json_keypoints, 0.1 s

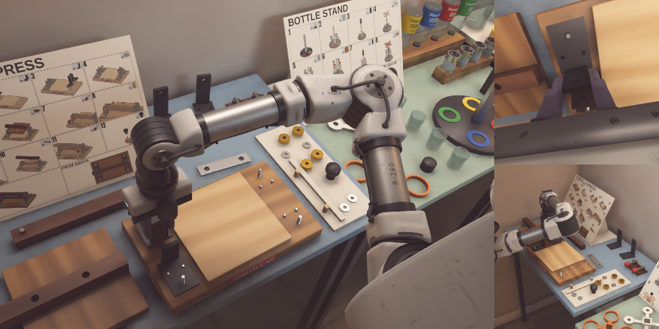R 628 202 896, -1 0 -100, 5 -100 0, 35. Base. Camera 145 398 1666, 53 -41 -74, -50 -86 12
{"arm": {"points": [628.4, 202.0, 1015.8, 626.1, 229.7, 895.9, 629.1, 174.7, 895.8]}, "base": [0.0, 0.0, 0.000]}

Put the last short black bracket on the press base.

{"arm": {"points": [628.2, 202.0, 1008.8, 626.3, 224.9, 888.9, 628.8, 179.5, 888.8]}}
